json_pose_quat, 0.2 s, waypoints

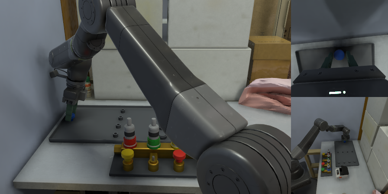R 753 231 779, 10 24 -97, 92 -40 -1, 44. Base. Camera -186 249 1228, 87 -30 -39, -33 -94 -1
{"arm": {"position": [0.753, 0.231, 0.779], "rotation": [0.074, -0.828, -0.545, -0.106], "gripper": 0.044}, "base": [0.000, 0.000, 0.000]}

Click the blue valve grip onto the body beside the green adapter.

{"arm": {"gripper": 0.004}}
